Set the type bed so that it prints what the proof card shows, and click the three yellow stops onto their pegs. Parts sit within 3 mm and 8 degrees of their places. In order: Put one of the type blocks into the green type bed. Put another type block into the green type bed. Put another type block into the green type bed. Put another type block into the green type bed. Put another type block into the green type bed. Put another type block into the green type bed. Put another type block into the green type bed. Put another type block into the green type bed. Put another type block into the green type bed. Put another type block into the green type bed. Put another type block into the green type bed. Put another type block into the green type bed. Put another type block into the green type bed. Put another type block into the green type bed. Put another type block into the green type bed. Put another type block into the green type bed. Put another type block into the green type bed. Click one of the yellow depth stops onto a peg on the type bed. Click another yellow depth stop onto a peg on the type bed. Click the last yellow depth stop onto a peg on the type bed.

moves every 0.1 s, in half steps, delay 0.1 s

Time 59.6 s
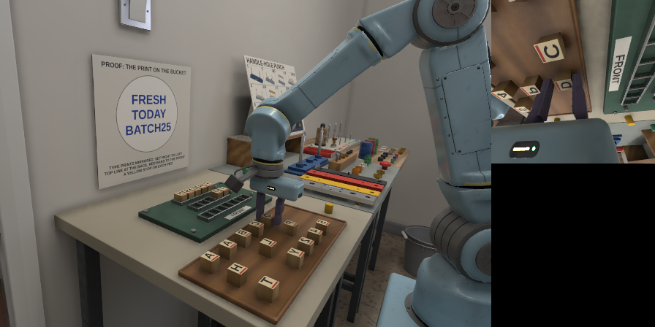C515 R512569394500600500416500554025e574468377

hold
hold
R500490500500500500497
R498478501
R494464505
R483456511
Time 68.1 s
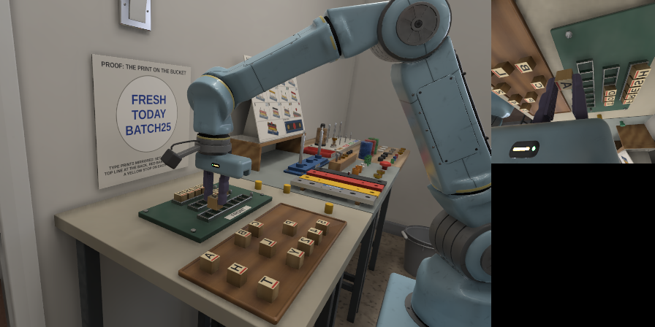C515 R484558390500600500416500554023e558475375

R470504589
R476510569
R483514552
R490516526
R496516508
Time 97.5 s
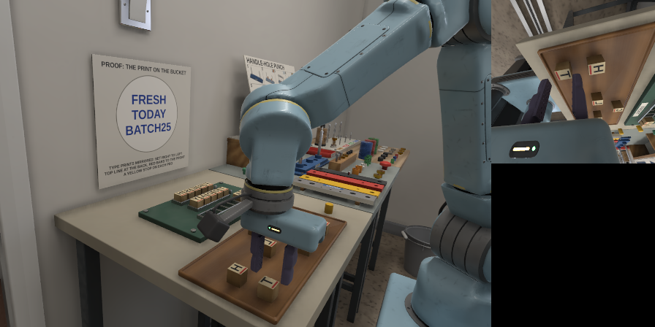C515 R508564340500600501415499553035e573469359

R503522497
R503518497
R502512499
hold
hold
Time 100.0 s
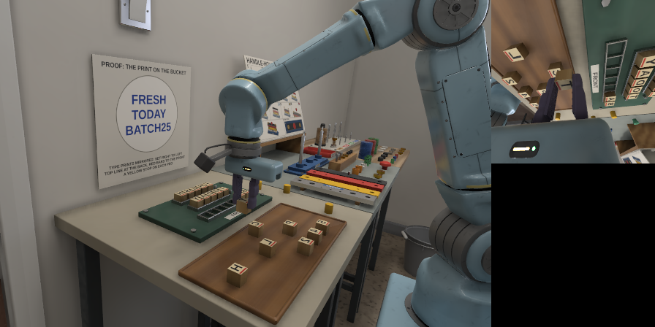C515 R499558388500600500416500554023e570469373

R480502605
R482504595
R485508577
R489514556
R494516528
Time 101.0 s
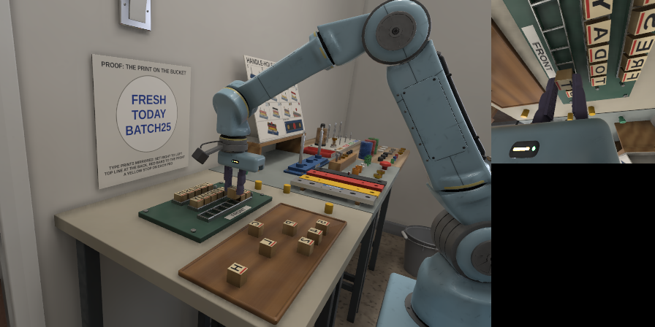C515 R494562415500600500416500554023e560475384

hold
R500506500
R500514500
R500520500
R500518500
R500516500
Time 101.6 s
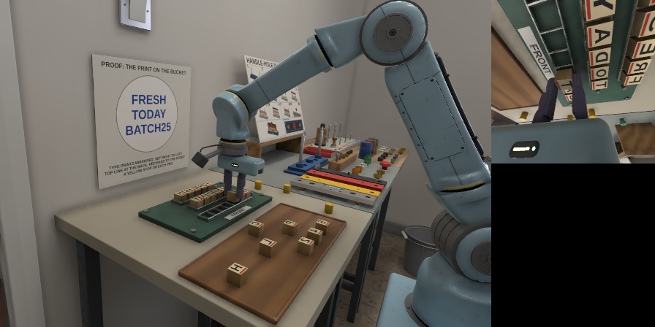C515 R494564415500600500416500554023e558476385

R500514500
hold
hold
R500502500499500498512
hold
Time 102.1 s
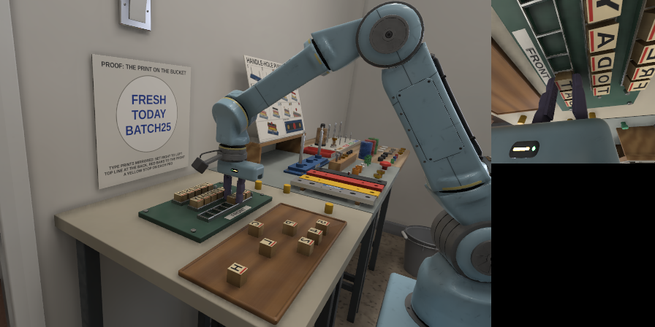C515 R493567415500600500416500554023e557476385

hold
hold
R500498500
R498496501
R496490501
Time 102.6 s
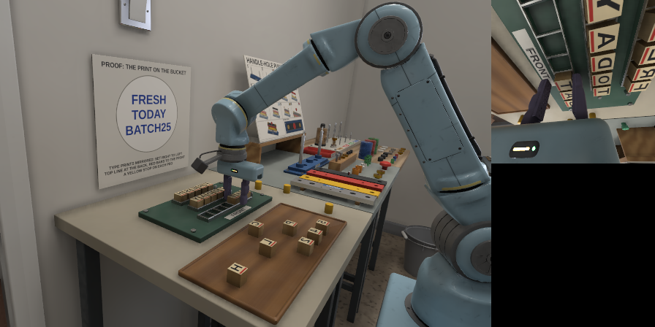C515 R494568415501600499416501554035e557477385

R497480500
R502470493
R513468471
R521474444
R529484422501498502500
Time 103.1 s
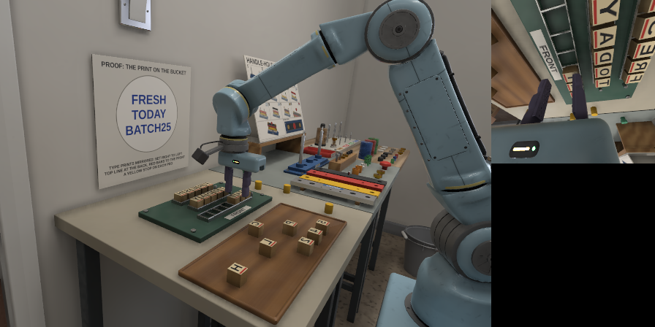C515 R495561411501600499416501554035e560475384

R534494412
R534498412
R531502421
R525506436
R519510454
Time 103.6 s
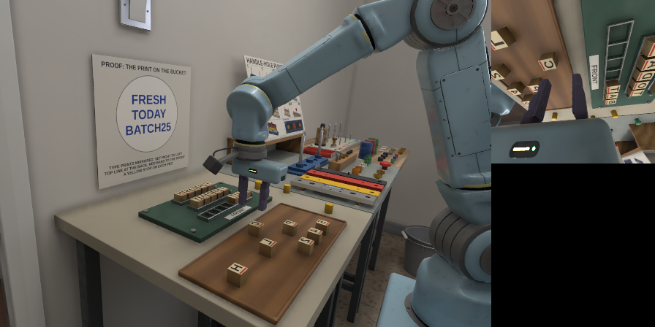C515 R503560389500600500415500553035e571469375

R510514474
R504514492
R500510500
R498506501
hold
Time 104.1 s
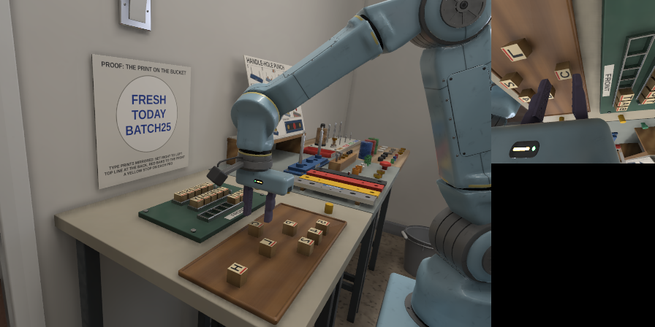C515 R505563384500600500415500553035e572468373

hold
hold
R503508500
R503516500
R503522500
R502522499
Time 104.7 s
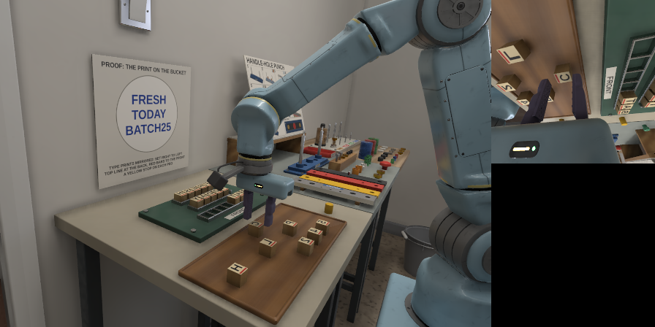C515 R505566385500600500415500553035e571469373

R503518497
R502512499
R502506499
R500502500
hold
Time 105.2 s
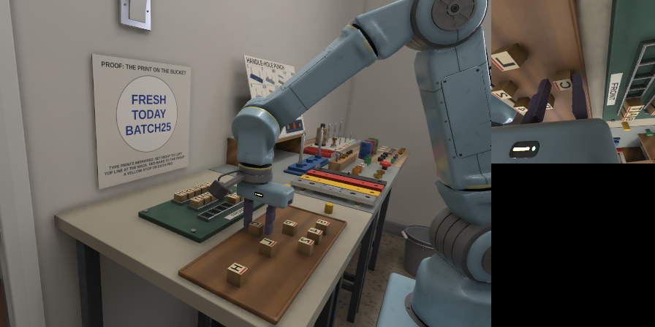C515 R506569384500600500415500553035e570469373

R500500500503500500486
R500500500
R500500500500500500500
hold
R500500500500500500497
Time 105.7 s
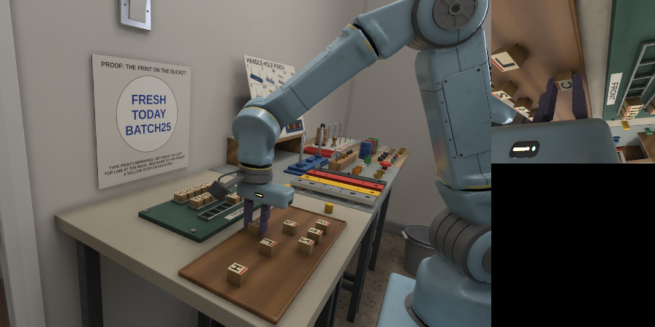C515 R506569384500600501415500553023e570469373

R500500500500500500497
hold
hold
R500492500
R500482500
R498470504
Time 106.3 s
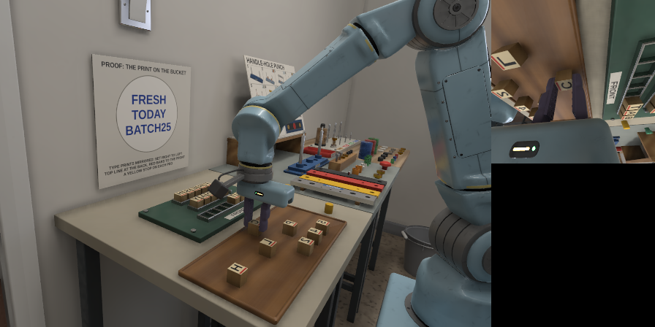C515 R506568384500600501415500553023e570469373

R493460511
R483458530
R471464550
R461478566
R456492572
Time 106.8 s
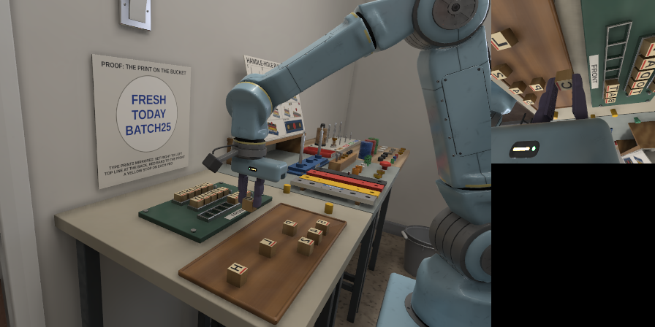C515 R501558392500600500416500553023e572469374

R456502572500502500500
R462506564
R471510550
R478516533
R488516517
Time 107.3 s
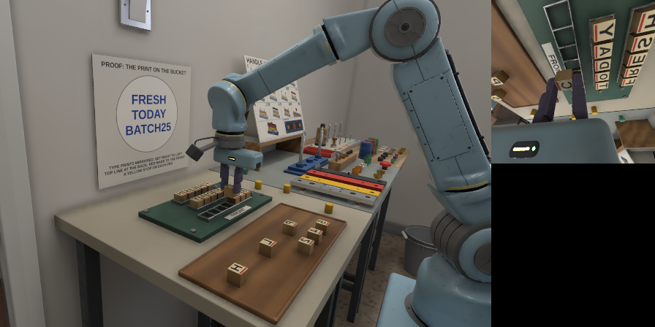C515 R492559408500600500416500554023e561474381

R497514505
R502510499
R502506499
R500502500
hold
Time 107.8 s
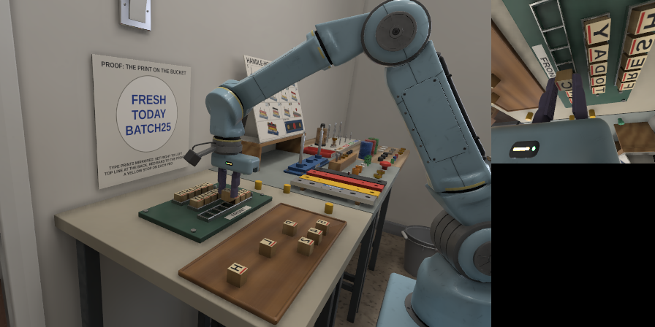C515 R490562410500600500416500554023e558476382

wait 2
R500508500502500499500
R499516498
R499520498
R500518500
R500516500
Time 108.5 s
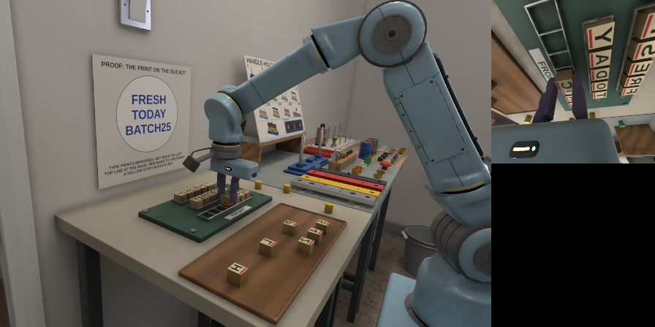C515 R490566410501600501416500554023e557477382

R500512500
hold
R500502500
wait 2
R500502500500502500512
hold
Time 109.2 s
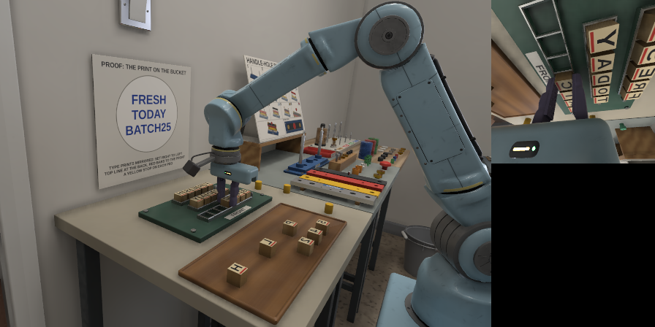C515 R490568410500600501416500554023e556477382

hold
hold
R500498500
R498494501
R497484503
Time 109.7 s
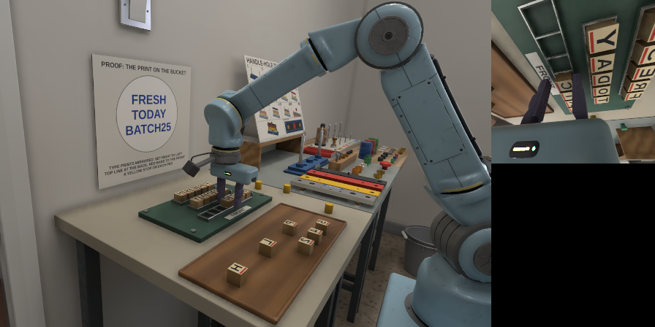C515 R490568410500600501416500555035e556477382

R497474500
R502468483500498500500
R506470457
R509478428
R509488410
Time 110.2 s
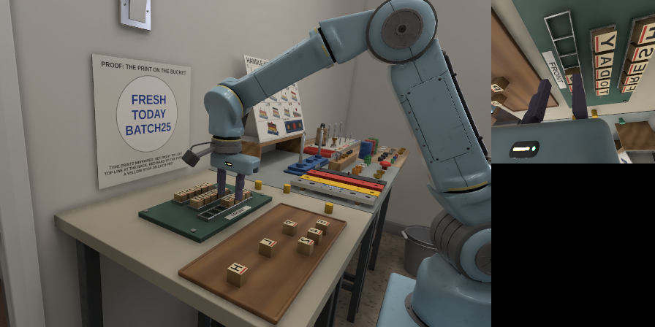C515 R491561404500600501416500554035e559475380

R511496403
R511498403500498500500
R511500400
R510500402
R510500402
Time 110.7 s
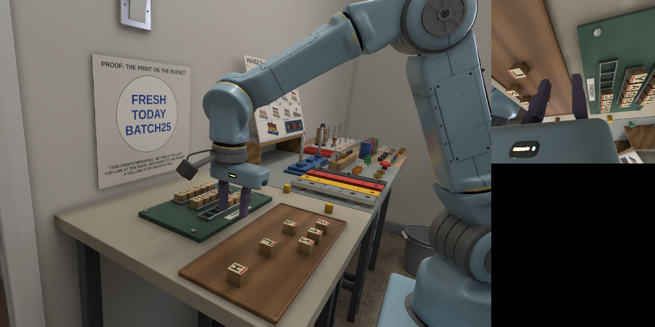C515 R493560378500600501415500553035e565472370

R511500403
R512500405498498501500
R510502411
R509504423
R506508441e496504488
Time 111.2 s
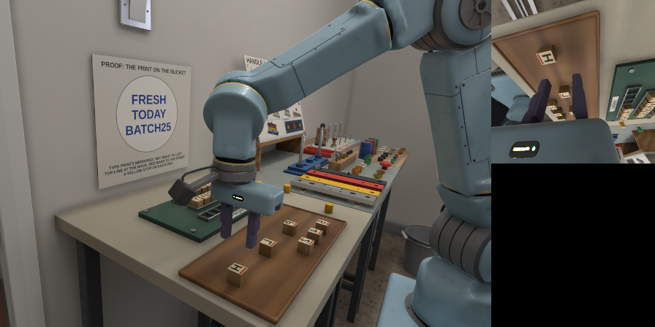C515 R496560353500600501415499553035e567471362

R504512463
R501516486
R500514497
R500508500
R500504500
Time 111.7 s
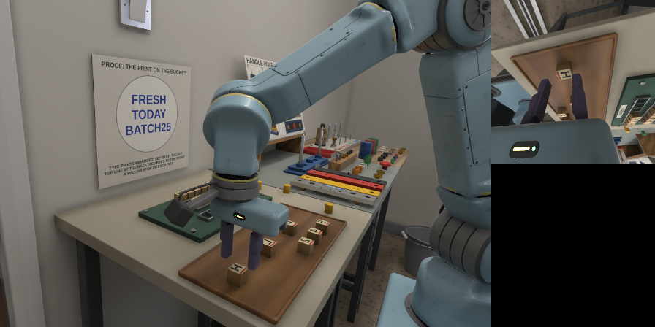C515 R497563346500600501415499553035e566472360

hold
hold
hold
R501506502
R503514503
R501522502
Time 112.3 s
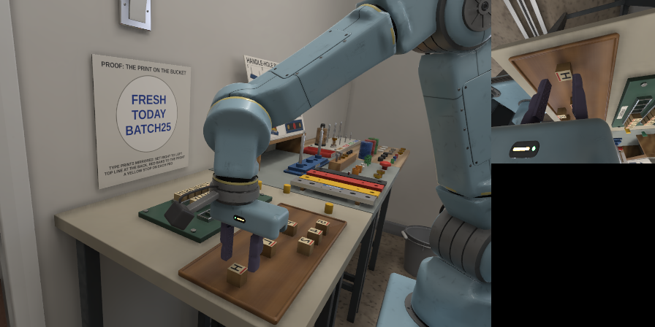C515 R497564346500600501415499553035e566472360

R503524500499502498500
R502518499
R502510499500500500500
R502506499
hold
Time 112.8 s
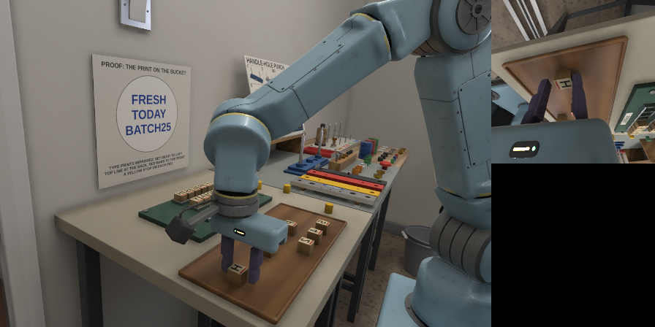C515 R498569346500600500415500553035e564473359

hold
R500500500500500500486
hold
hold
hold
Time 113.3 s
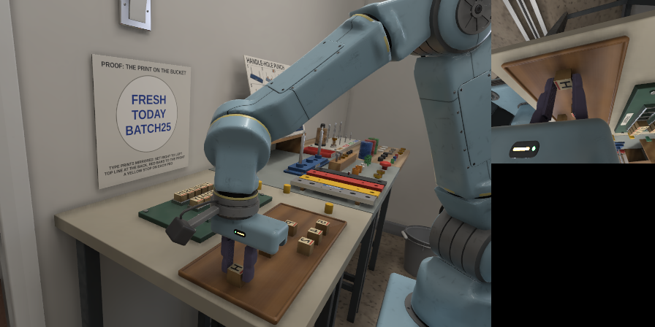C515 R498569346500600500415500553024e564473359

R500500500500500500496
hold
hold
R500490500
R500480500
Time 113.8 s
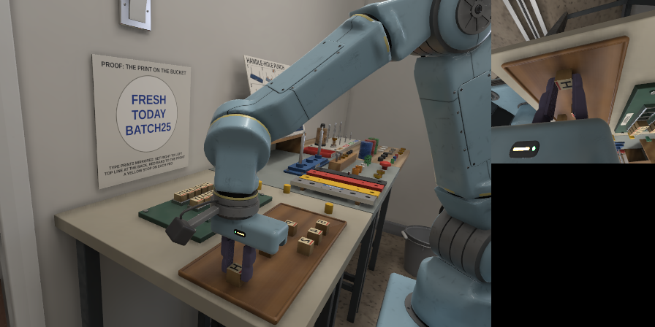C515 R498569346500600500415500553023e564473359

R498466507
R495456519
R491456546
R487468573
R484482591
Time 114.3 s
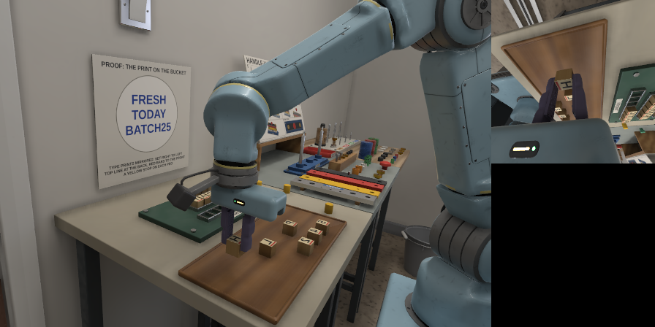C515 R496559353500600500415500553023e567471362

R481492600
R480498605
R481500603500502500500
R483502602
R481502600
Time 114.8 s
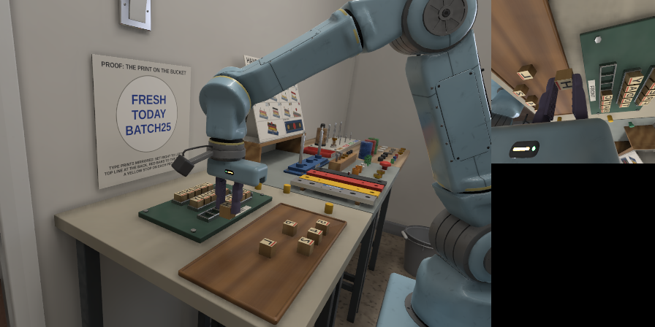C515 R491558380500600500416500554023e565472371

R482502598
R482504589
R487510570
R491514549
R496516527
